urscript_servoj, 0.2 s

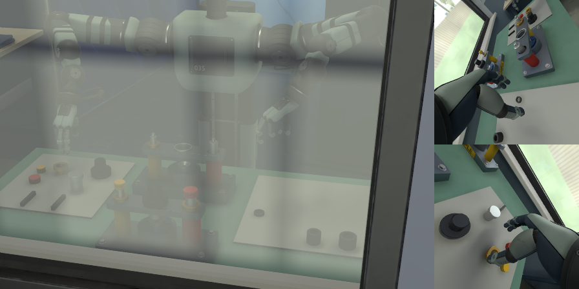R joints 143 80 34 125 53 18 -56, 444 -344 96, 0 0 -100, 100 5 0, 66, tips 12 0 105, 20 78 106, 6 78 105, -8 34 55. L joints 146 64 37 117 41 -21 -87, 451 246 173, 0 0 -100, -59 81 0, 56, tips 12 -5 105, 20 -73 105, 5 -73 105, -9 -34 55. Torso joints 736. Base. Camera 1944 450 844, -88 -21 -42, -23 97 -1
servoj([2.5032, 1.3931, 0.5856, 2.1791, 0.9236, 0.3109, -0.9692]) # right
rq_move(46) # right
set_thumb([0.012, 0.000, 0.105]) # right
set_index([0.020, 0.078, 0.106]) # right
set_middle([0.006, 0.078, 0.105]) # right
set_ring([-0.008, 0.034, 0.055]) # right
servoj([2.5490, 1.1232, 0.6418, 2.0354, 0.7101, -0.3675, -1.5183]) # left
rq_move(78) # left
set_thumb([0.012, -0.005, 0.105]) # left
set_index([0.020, -0.073, 0.105]) # left
set_middle([0.005, -0.073, 0.105]) # left
set_ring([-0.009, -0.034, 0.055]) # left
set_torso([0.736])
set_base([0.000, 0.000, 0.0000])

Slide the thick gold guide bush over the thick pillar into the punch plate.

servoj([2.4958, 1.4787, 0.5532, 2.1192, 0.9036, 0.3378, -1.0624]) # right
set_thumb([0.012, -0.001, 0.105]) # right
servoj([2.5484, 1.1227, 0.6417, 2.0345, 0.7100, -0.3676, -1.5187]) # left
rq_move(77) # left
set_thumb([0.012, -0.004, 0.105]) # left
set_middle([0.005, -0.074, 0.105]) # left
set_ring([-0.009, -0.033, 0.055]) # left
